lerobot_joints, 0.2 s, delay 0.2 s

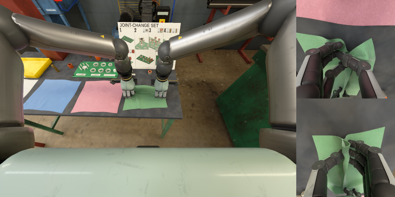R joints 114 15 -127 106 -55 16 -1, 492 -74 5, -1 0 -100, -100 3 1, 2, tips 0 -9 143, 23 12 146, 0 11 146, -23 7 145. L joints 109 24 -120 106 -64 11 -12, 499 113 6, -1 -1 -100, 100 -3 -1, 0, tips 0 -11 138, 23 -15 143, 0 -20 146, -23 12 141. Torso joints 653. Base. Head 0 57. Camera 124 0 534, 54 0 -84, 0 -100 0
{"right_j1.pos": 114.4, "right_j2.pos": 15.0, "right_j3.pos": -126.5, "right_j4.pos": 105.6, "right_j5.pos": -55.4, "right_j6.pos": 15.6, "right_j7.pos": -0.6, "right_grip.pos": 1, "right_thumb_x.pos": 0.0, "right_thumb_y.pos": -8.9, "right_thumb_z.pos": 142.9, "right_index_x.pos": 23.0, "right_index_y.pos": 11.9, "right_index_z.pos": 145.9, "right_middle_x.pos": 0.0, "right_middle_y.pos": 10.5, "right_middle_z.pos": 145.9, "right_ring_x.pos": -23.0, "right_ring_y.pos": 7.0, "right_ring_z.pos": 145.4, "left_j1.pos": 109.2, "left_j2.pos": 24.0, "left_j3.pos": -119.8, "left_j4.pos": 106.2, "left_j5.pos": -64.1, "left_j6.pos": 11.3, "left_j7.pos": -11.7, "left_grip.pos": 0, "left_thumb_x.pos": 0.0, "left_thumb_y.pos": -11.1, "left_thumb_z.pos": 138.1, "left_index_x.pos": 23.0, "left_index_y.pos": -15.0, "left_index_z.pos": 143.4, "left_middle_x.pos": 0.0, "left_middle_y.pos": -20.3, "left_middle_z.pos": 146.5, "left_ring_x.pos": -23.0, "left_ring_y.pos": 11.9, "left_ring_z.pos": 140.5, "t1.pos": 653.2, "forward.pos": 0.0, "left.pos": 0.0, "turn_left.pos": 0.0, "pan.pos": 0.0, "tilt.pos": 57.3}

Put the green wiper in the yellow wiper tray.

{"right_j1.pos": 114.3, "right_j2.pos": 15.1, "right_j3.pos": -126.6, "right_j4.pos": 105.5, "right_j5.pos": -55.3, "right_j6.pos": 15.6, "right_j7.pos": -0.8, "right_grip.pos": 78, "right_thumb_x.pos": 0.0, "right_thumb_y.pos": -63.5, "right_thumb_z.pos": 144.2, "right_index_x.pos": 23.0, "right_index_y.pos": 57.3, "right_index_z.pos": 148.1, "right_middle_x.pos": 0.0, "right_middle_y.pos": 58.2, "right_middle_z.pos": 147.3, "right_ring_x.pos": -23.0, "right_ring_y.pos": 61.3, "right_ring_z.pos": 146.3, "left_j1.pos": 109.2, "left_j2.pos": 24.0, "left_j3.pos": -119.9, "left_j4.pos": 105.9, "left_j5.pos": -64.2, "left_j6.pos": 11.3, "left_j7.pos": -11.7, "left_grip.pos": 73, "left_thumb_x.pos": 0.0, "left_thumb_y.pos": 58.0, "left_thumb_z.pos": 145.9, "left_index_x.pos": 23.0, "left_index_y.pos": -58.4, "left_index_z.pos": 147.2, "left_middle_x.pos": 0.0, "left_middle_y.pos": -56.4, "left_middle_z.pos": 147.8, "left_ring_x.pos": -23.0, "left_ring_y.pos": -61.1, "left_ring_z.pos": 146.2, "t1.pos": 652.8, "forward.pos": 0.0, "left.pos": 0.0, "turn_left.pos": 0.0, "pan.pos": 0.1, "tilt.pos": 57.3}
